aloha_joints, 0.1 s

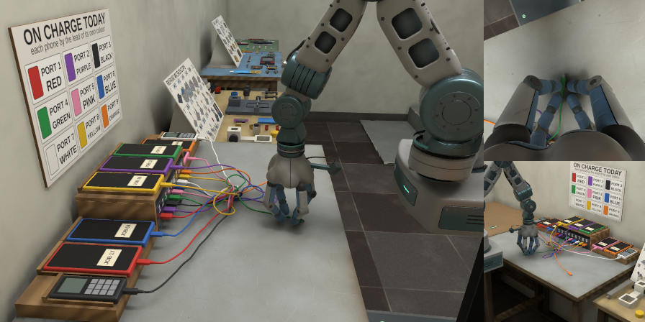R joints -60 75 29 131 2 22 -46, 414 58 22, -4 -3 -100, 86 51 -5, 21, tips 0 -20 157, 20 0 157, 0 20 157, -20 0 158. Torso joints 595. Base. Camera 433 862 530, 11 -90 -42, -99 -12 0
[-1.050, 1.309, 0.506, 2.279, 0.043, 0.385, -0.807, 0.13, 0.000, -0.020, 0.157, 0.020, 0.000, 0.157, 0.000, 0.020, 0.157, -0.020, 0.000, 0.158, 0.595, 0.000, 0.000, 0.000]

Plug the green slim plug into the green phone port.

[-1.072, 1.262, 0.527, 2.248, 0.090, 0.405, -0.753, 0.13, 0.000, -0.020, 0.157, 0.020, 0.000, 0.157, 0.000, 0.020, 0.157, -0.020, 0.000, 0.158, 0.595, 0.000, 0.000, 0.000]
